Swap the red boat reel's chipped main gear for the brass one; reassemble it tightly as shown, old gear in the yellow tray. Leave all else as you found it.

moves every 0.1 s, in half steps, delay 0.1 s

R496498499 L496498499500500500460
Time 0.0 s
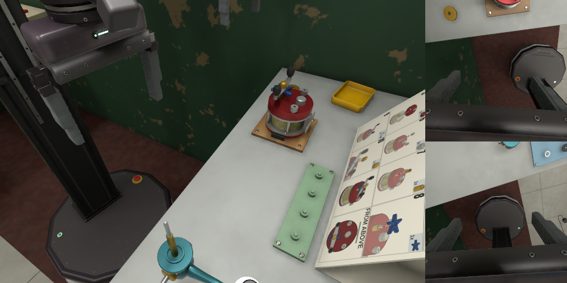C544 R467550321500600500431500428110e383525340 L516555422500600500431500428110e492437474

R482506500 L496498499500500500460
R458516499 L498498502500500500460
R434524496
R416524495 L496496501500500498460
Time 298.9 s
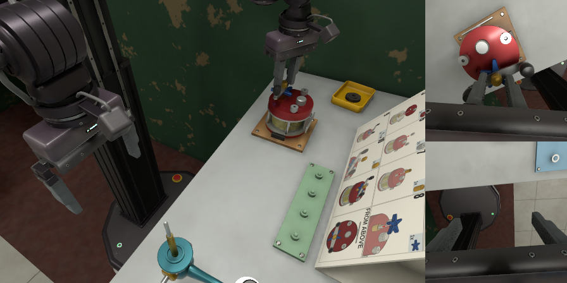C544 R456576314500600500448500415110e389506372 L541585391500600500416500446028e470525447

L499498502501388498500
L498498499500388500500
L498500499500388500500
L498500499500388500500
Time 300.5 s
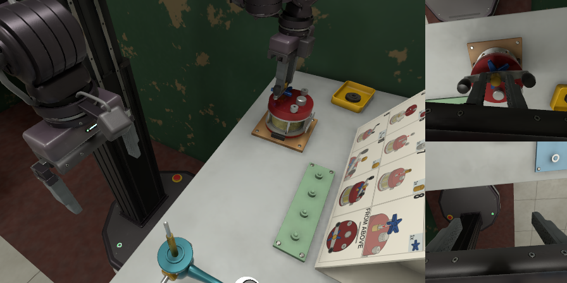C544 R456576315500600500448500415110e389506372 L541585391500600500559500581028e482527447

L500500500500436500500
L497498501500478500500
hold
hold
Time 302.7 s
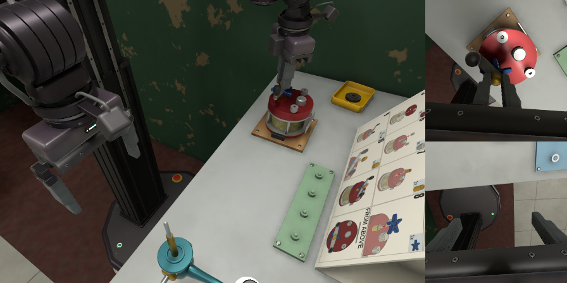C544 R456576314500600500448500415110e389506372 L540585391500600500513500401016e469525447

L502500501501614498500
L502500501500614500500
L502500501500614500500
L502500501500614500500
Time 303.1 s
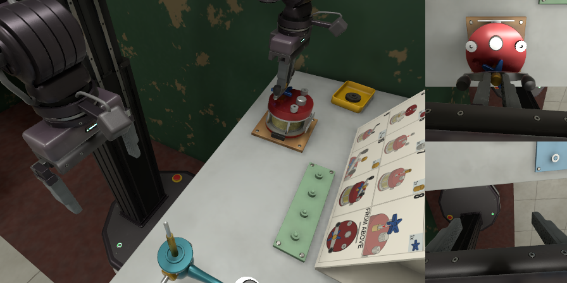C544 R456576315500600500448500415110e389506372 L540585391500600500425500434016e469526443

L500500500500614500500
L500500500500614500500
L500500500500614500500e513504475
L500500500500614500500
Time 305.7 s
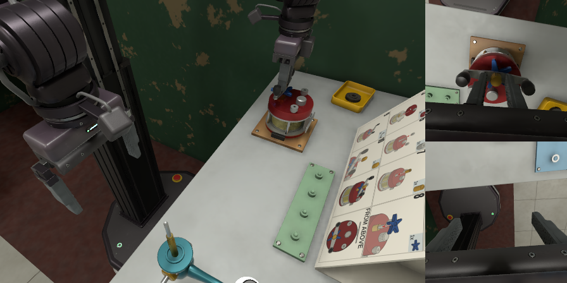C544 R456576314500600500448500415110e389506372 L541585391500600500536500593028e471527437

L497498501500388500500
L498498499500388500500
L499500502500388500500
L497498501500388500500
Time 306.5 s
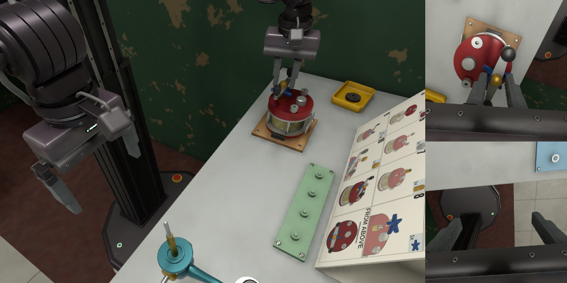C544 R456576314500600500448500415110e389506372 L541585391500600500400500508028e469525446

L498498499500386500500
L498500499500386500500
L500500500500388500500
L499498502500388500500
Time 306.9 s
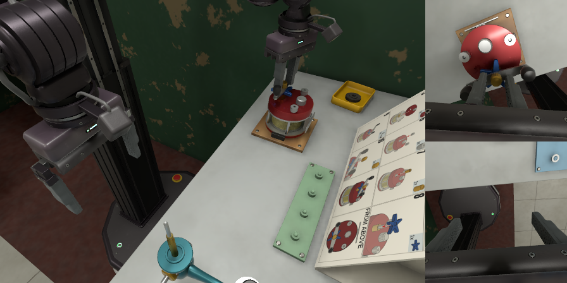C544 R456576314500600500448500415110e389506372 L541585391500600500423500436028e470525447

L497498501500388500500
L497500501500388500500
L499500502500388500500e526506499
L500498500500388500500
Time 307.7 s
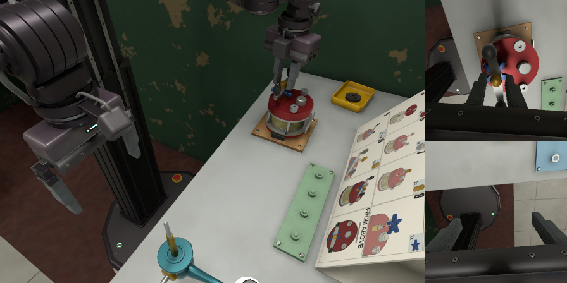C544 R456576314500600500448500415110e389506372 L541585391500600500576500435028e479527447

L498498499500386500500e511500498
L497498501500386500500e504500501
L499500502500386500500e502500501
L499500502500388500500e500500500
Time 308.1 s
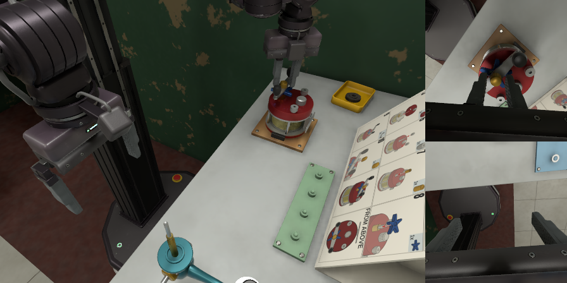C544 R456576314500600500448500415110e389506372 L541585391500600500596500528028e482527446

L497498501500388500500e500500500
L497498501500386500500e502500501
L498498499500394500472
L497500501500436500500e504502499
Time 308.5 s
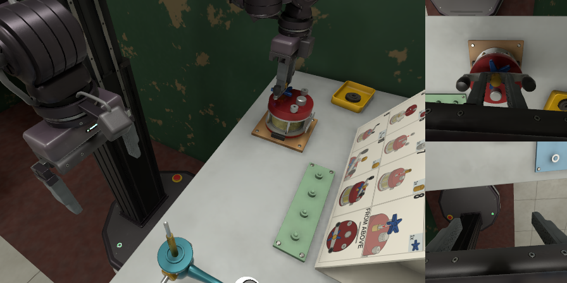C544 R456576314500600500448500415110e389506372 L541585391500600500550500587028e482527446

L499500502500480500500
hold
hold
hold
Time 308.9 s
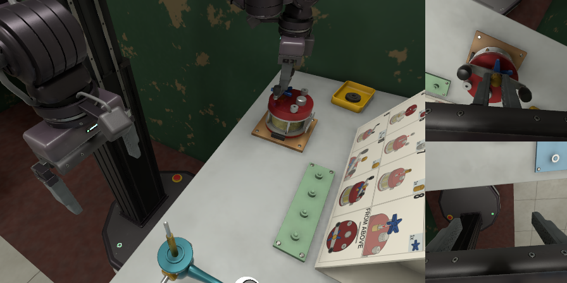C544 R456576314500600500448500415110e389506372 L541586391500600500523500597016e483528446

hold
hold
L499498502501546498500
L499498502501592498500
L499498502500606500500
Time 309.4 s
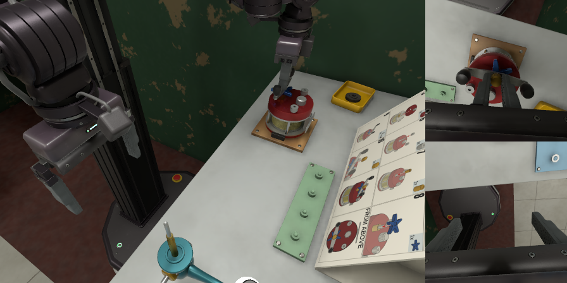C544 R456576314500600500448500415110e389506372 L541586391500600500555500584016e480527447

L499498502500610500500
L499498502500610500500
L499498502500608500500
L499498502500610500500
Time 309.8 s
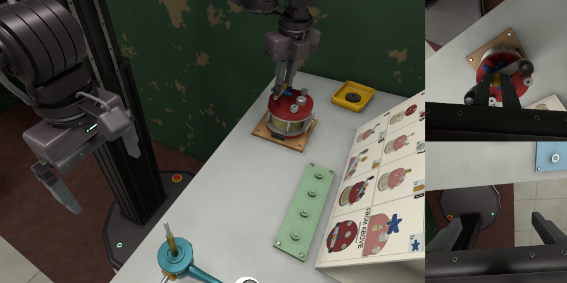C544 R456576314500600500448500415110e389506372 L541586391500600500599500515016e475526448

L499498502500610500500
L499498502500608500500
L499498502500608500500
L499498502500608500500
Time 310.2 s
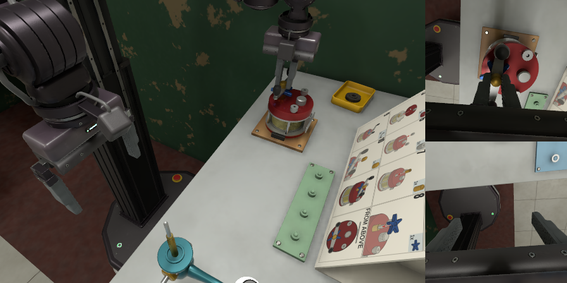C544 R456576314500600500448500415110e389506372 L541586391500600500583500445016e473526448

L499498502500608500500
L499498502500608500500
L499498502500608500500
L499498502500608500500
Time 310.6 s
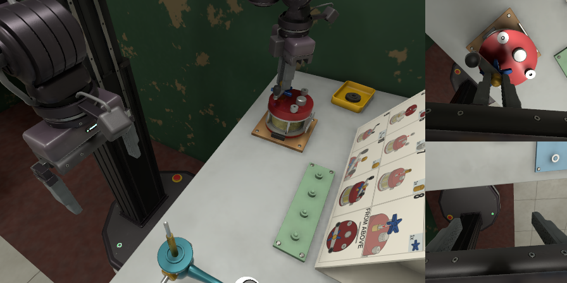C544 R456576314500600500448500415110e389506372 L540586391500600500504500400016e470525447

L499498502500608500500
L499498502500608500500
L499498502500608500500
L499498502500606500500
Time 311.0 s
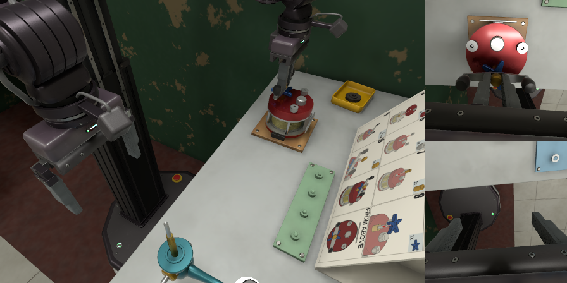C544 R456576314500600500448500415110e389506372 L541586391500600500436500423016e469525445

L500498500500606500500
L500498500500608500500
L500498500500608500500
L499498502500606500500e511506474
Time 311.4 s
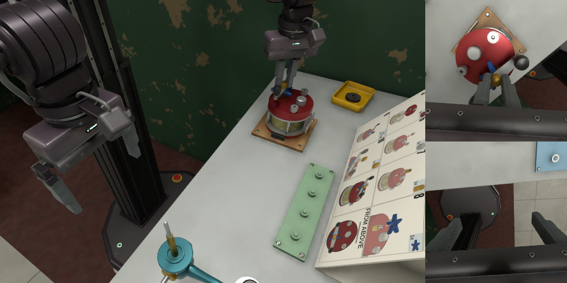C544 R456576315500600500448500415110e389506372 L541586391500600500400500496016e469526442

L499498502500608500500
L499498502500608500500
L499498502500600500500
L499498502500562500500
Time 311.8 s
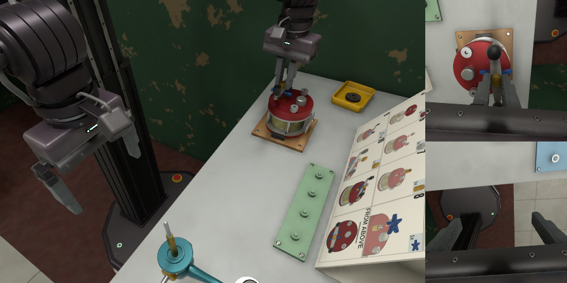C544 R456576314500600500448500415110e389506372 L541586391500600500436500577016e472527436

hold
hold
L499498502501550498500e503500503
L499498502501590498512e502500505
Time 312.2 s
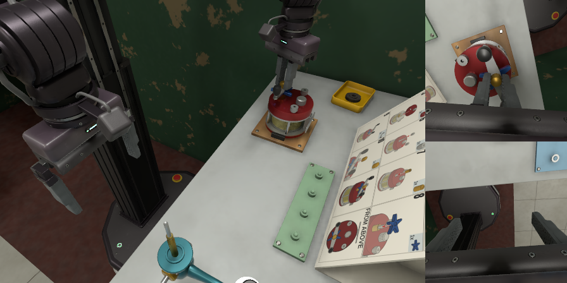C544 R456576314500600500448500415110e389506372 L541586391500600500447500585016e473527435

L499498502500564500500
L497498501500524500500
hold
hold
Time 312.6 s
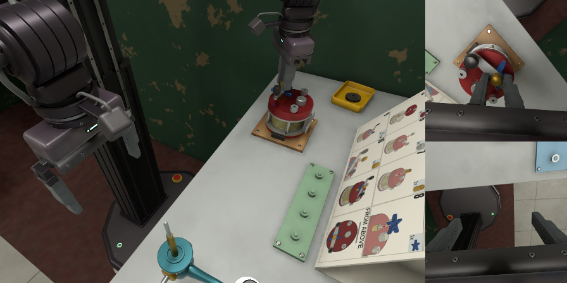C544 R456576314500600500448500415110e389506372 L541586391500600500483500599028e473528435

hold
hold
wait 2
L498488499500480500500
L498474499500460500500e474494482
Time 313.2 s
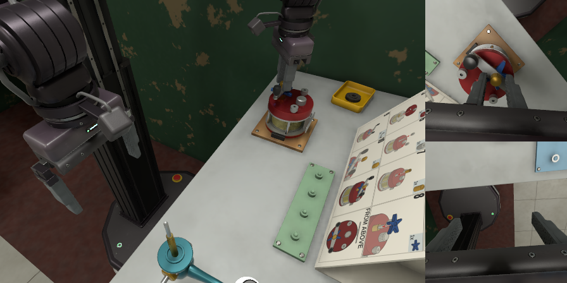C544 R456576314500600500448500415110e389506372 L541586391500600500483500599028e473528435

L497464501500442500500
L496460505500430500540e468492495
L486460516500426500540e460488522
L476458532500426500540e451484536
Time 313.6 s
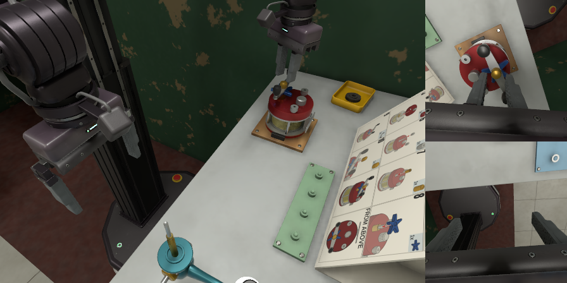C544 R456576314500600500448500415110e389506372 L540579391500600500444500583028e467526431

L468456542501426498540e449478541
L463460544501428498531e451476538
L470474536500438500500e460480528
L481486523500454500500e476486519
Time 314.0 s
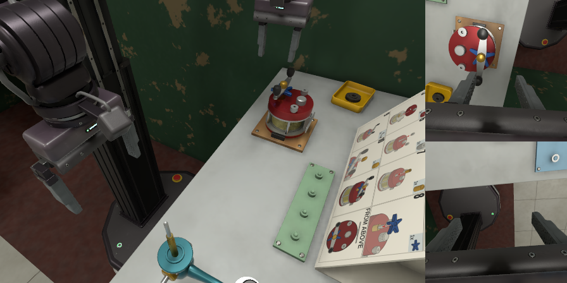C544 R456576315500600500448500415110e389506372 L534569400500600500408500539068e456521439

L492494510500476500500e490492511
hold
hold
L500500500500500500500
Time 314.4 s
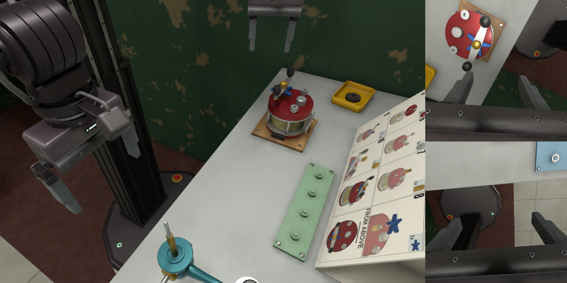C544 R456576314500600500448500415110e389506372 L532568403500600500402500518070e452519442

L497500501
hold
hold
hold
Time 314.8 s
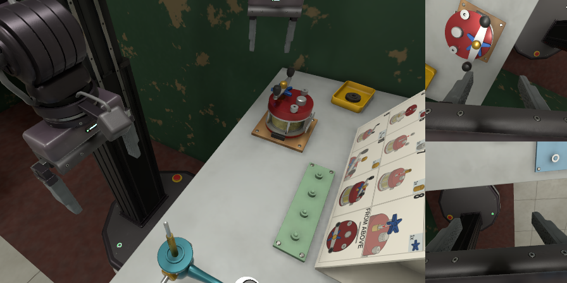C544 R456576314500600500448500415110e389506372 L531568403500600500402500518070e452519442

hold
hold
hold
hold
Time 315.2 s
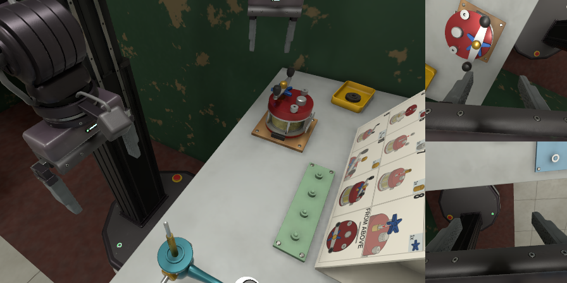C544 R456576314500600500448500415110e389506372 L532568403500600500402500518070e452519442

hold
hold
hold
hold
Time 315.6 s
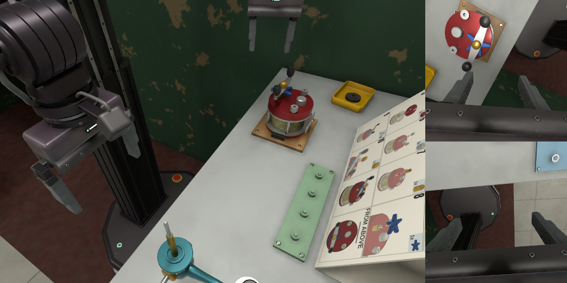C544 R456576314500600500448500415110e389506372 L532568403500600500402500518070e452519442

done
